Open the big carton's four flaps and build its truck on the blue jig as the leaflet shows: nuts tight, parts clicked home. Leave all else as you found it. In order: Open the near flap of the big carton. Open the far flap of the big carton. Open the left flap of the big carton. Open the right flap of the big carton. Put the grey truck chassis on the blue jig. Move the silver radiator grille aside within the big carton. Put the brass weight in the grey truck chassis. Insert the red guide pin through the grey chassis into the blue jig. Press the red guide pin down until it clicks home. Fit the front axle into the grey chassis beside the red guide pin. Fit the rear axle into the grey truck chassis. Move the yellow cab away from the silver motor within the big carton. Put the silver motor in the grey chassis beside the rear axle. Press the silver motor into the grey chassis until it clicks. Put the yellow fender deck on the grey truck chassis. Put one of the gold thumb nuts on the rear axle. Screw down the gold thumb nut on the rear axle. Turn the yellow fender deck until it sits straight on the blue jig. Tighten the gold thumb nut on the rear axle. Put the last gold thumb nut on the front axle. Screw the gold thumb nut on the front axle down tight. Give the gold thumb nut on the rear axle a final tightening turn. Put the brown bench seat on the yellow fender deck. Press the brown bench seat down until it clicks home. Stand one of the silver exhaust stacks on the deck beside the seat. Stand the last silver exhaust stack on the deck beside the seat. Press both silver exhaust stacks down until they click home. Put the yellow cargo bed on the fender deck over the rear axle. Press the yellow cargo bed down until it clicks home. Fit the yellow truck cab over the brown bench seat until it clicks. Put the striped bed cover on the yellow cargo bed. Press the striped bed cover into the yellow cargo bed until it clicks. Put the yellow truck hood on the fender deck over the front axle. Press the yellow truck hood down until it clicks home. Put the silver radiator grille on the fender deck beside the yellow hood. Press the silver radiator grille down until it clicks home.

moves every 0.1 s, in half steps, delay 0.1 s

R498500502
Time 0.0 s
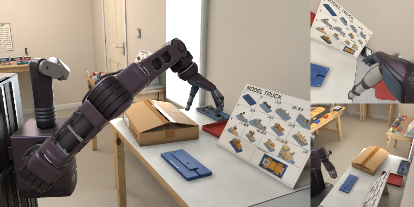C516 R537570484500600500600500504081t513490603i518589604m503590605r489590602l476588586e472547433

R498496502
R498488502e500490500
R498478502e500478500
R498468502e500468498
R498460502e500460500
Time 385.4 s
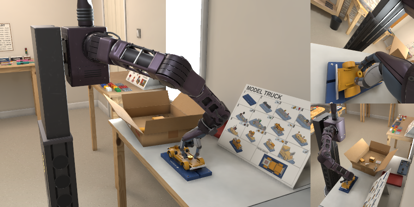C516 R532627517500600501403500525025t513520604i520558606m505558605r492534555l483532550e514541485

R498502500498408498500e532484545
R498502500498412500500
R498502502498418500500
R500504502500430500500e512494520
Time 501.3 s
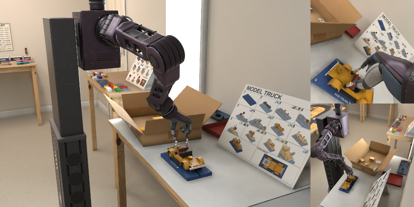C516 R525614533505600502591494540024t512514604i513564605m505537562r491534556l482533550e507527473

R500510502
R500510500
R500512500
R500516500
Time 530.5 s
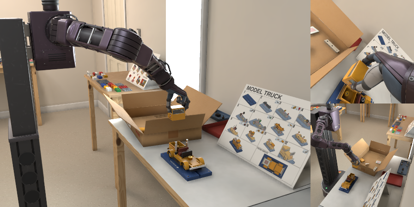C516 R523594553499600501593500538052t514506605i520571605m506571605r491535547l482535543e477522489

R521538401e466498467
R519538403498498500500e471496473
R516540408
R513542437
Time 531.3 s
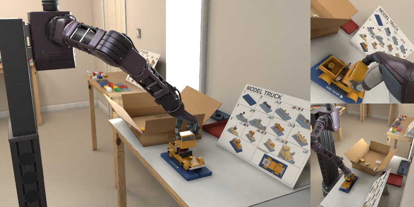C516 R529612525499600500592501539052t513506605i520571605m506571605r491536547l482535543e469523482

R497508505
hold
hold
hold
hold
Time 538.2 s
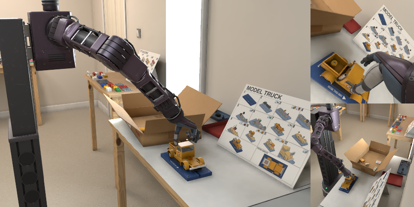C516 R528616526501600501591499542067t513499604i520579605m505579605r492534555l482533550e470527483

hold
hold
R498498502
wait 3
R498482525500490500500t500505500i500499500m500498500
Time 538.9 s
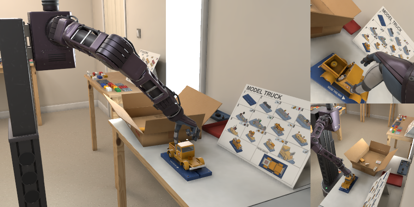C516 R528615526501600501591499542067t513499604i520579605m505579605r492534555l482532550e470526483

R497466553500478500500t500515501i499494501m500493500r500500499l500501498
R495462584500468500500t500506501i500498500m500497500r500499500l500500499e531474525
R494466603500460500500t500516499i499492500m500492499r500500499l500500498e541474537
R495468609500458500500t499495499i500500499m500501500r500500501l500500501e542480543
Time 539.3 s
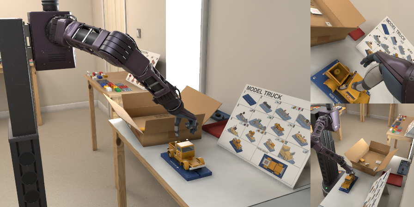C516 R528610536500600501584499554053t513509605i520575606m505574605r492534555l482533549e473523485

R493470611498458500500e541490548
R494468613498456500500e542490554
R493468609500456500500t500495500e540492556
R493472597500462500500e534496553
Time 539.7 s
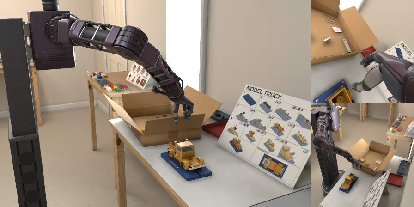C516 R527603558500600500564500577057t512506604i520575605m505575605r492534555l482533550e482520496

R492478579500470500500
R494486544502482500500
R497494515
hold
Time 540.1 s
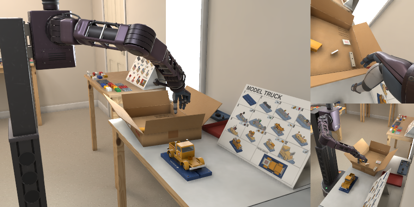C516 R526599574500600500545500589059t512504604i520575605m505575605r492534555l482533550e488519505

hold
hold
B504500500
B515500500
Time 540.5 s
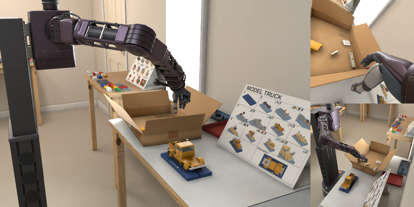C516 R526599574500600501545499589059t512503604i520575605m505575605r492534555l482533550e488519505

B529500499
B541500499
R509506506498500502500 B547500499
B545501499
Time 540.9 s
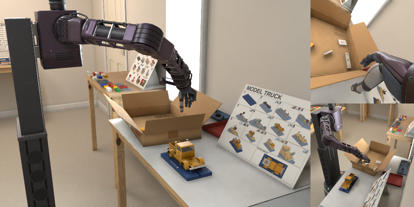C516 R536598578500600501545499589059t512503604i520575605m505575605r492534555l482533550e498519509

B538501499
B526500499
B511500499
hold
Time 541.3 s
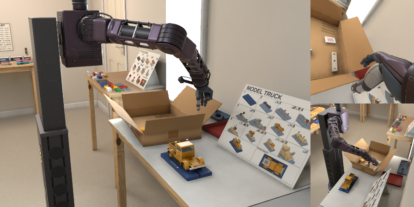C516 R553599586499600500545500589059t512503604i520575605m505575605r492534555l482533550e513519516

hold
hold
hold
hold
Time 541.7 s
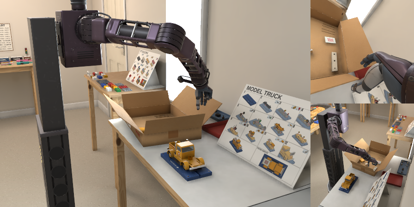C516 R551598585500600501545499589059t512503604i520575605m505575605r492534555l482533550e513519516

hold
hold
hold
R496498503
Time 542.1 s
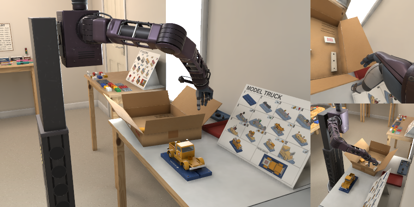C516 R552599585499600501545500589059t512503604i520575605m505575605r492534555l482533550e513519516

hold
R491506516500494500500
R478520538500482500500
R467534565500470500500
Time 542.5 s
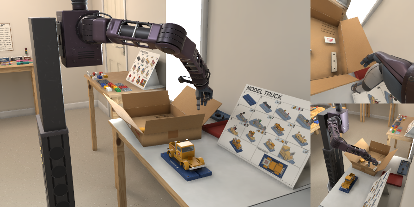C516 R552599586499600501544500590059t512503604i520575605m505575605r492534555l482533550e514520517

R460542582500464498500
R455544589500460498500
R451546590500458500500
R453546590500458500500
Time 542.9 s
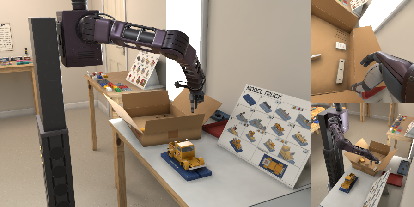C516 R544607601500600500521500598059t512503604i520575605m505575605r492534555l482533550e517527528

R453546588500460498500e502554581
R453546590500460498500e495554584
R455546589502460500500e485558588
R455546589502458500500
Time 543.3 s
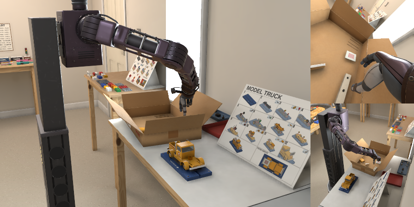C516 R534617620500600499491501600059t512503604i520575605m505575605r492534555l482533550e518539545

R454546587500458498500
R459544576500464498500
R468542560500474498500
R480532536500484498500
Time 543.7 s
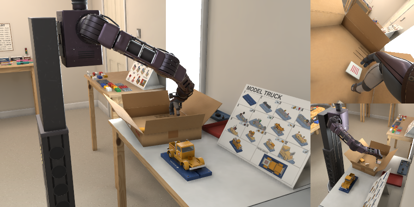C516 R525627638499600500463500593059t512504604i520575605m505575605r492534555l482533550e511551566

R491516516
hold
R500500498
hold
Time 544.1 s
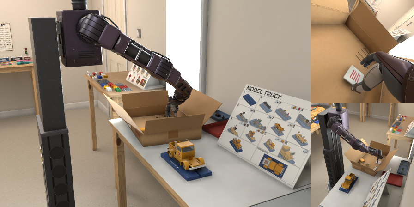C516 R523632642500600500456500590059t512504604i520575605m505575605r492534555l482533550e506554575

R498500500
hold
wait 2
R498514498
R498528498502500500500
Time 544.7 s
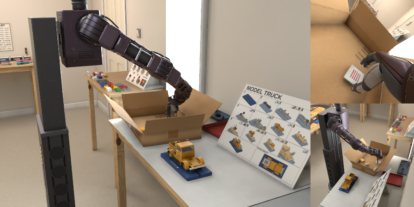C516 R523632642500600500456500590059t512504604i520575605m505575605r492534555l482533550e506554574

R498528498
R500520500
R498512500
hold
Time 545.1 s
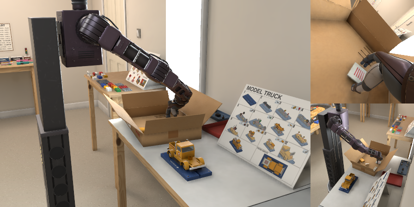C516 R523637642500600501456499590059t512504604i520575605m505575605r492534555l482533550e502558578

hold
hold
Rt500506500i500494500m500495500
hold
Ri500494500m500495500
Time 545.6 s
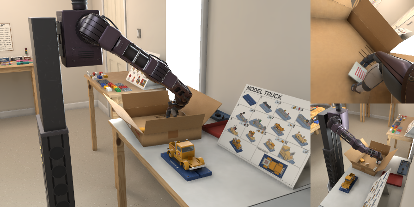C516 R523638642500600500456500590058t512504604i520574605m505574605r492534555l482533550e502558578

Rt500505500i500495500m500495500
Rt500505500i500495500m500495500
Ri500495500m500495500
Rt501500500i501500500m501500500
